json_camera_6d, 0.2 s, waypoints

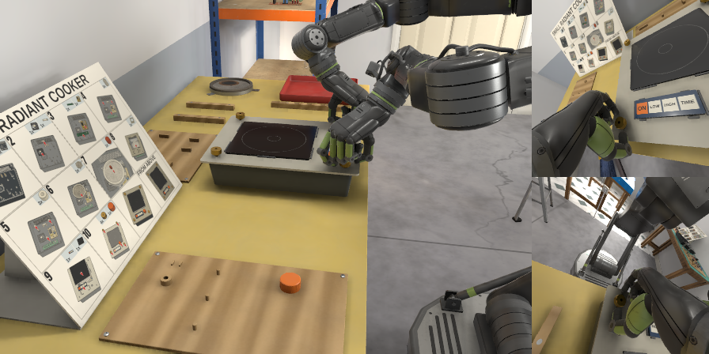R 200 -117 1148, 0 88 47, 92 19 -36, 20, tips 17 23 106, 17 72 108, 6 44 74, -10 40 66, -22 39 59. L 160 -21 967, 1 89 46, 96 -13 25, 20, tips 16 -22 106, 17 -72 108, 7 -44 74, -10 -40 66, -21 -39 60. Base. Camera 506, 0 -88 -47
{"right": {"position": [0.200, -0.117, 1.148], "rotation": [0.401, -0.436, 0.806, 0.916, 0.187, -0.355], "gripper": 0.020, "thumb": [0.017, 0.023, 0.106], "index": [0.017, 0.072, 0.108], "middle": [0.006, 0.044, 0.074], "ring": [-0.010, 0.040, 0.066], "little": [-0.022, 0.039, 0.059]}, "left": {"position": [0.160, -0.021, 0.967], "rotation": [-0.280, -0.445, 0.851, 0.960, -0.135, 0.245], "gripper": 0.020, "thumb": [0.016, -0.022, 0.106], "index": [0.017, -0.072, 0.108], "middle": [0.007, -0.044, 0.074], "ring": [-0.010, -0.040, 0.066], "little": [-0.021, -0.039, 0.060]}, "base": [0.000, 0.000, 0.000]}

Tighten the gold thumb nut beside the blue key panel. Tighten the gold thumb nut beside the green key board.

{"right": {"position": [0.200, -0.117, 1.148], "rotation": [0.403, -0.436, 0.805, 0.915, 0.189, -0.356], "gripper": 0.013, "thumb": [0.017, 0.028, 0.106], "index": [0.017, 0.067, 0.108], "middle": [0.006, 0.044, 0.075], "ring": [-0.010, 0.040, 0.065], "little": [-0.021, 0.039, 0.059]}, "left": {"position": [0.160, -0.021, 0.967], "rotation": [-0.279, -0.444, 0.852, 0.960, -0.135, 0.244], "gripper": 0.013, "thumb": [0.017, -0.027, 0.106], "index": [0.018, -0.067, 0.108], "middle": [0.007, -0.044, 0.074], "ring": [-0.010, -0.040, 0.065], "little": [-0.021, -0.040, 0.059]}, "base": [0.000, 0.000, 0.000]}
